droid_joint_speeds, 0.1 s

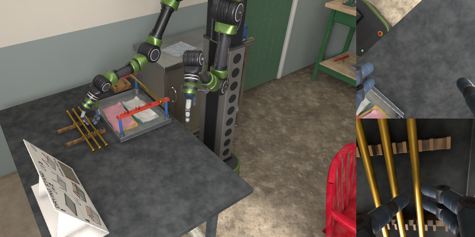R joints -12 29 58 -14 -41 -161, 720 -106 846, 12 0 -99, -99 1 -12, 17, tips 0 -18 145, 12 16 147, -12 16 147. L joints 21 2 140 -16 -104 -165, 404 375 1078, 0 0 -100, 71 71 0, 113, tips 0 66 146, 12 -64 146, -12 -64 147. Torso joints 688. Base. Camera 1105 1302 1918, -45 -66 -61, -82 57 0

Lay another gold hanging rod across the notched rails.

[0.00, 0.02, -0.13, -0.03, 0.11, 0.03, 0.86, 0.000, 0.000, 0.000, 0.000, 0.000, 0.000, 0.000, 0.000, 0.000, 0.00, 0.00, 0.00, 0.00, 0.00, 0.00, 0.11, 0.000, 0.000, 0.000, 0.000, 0.000, 0.000, 0.000, 0.000, 0.000, 0.000, 0.000, 0.000, 0.00]
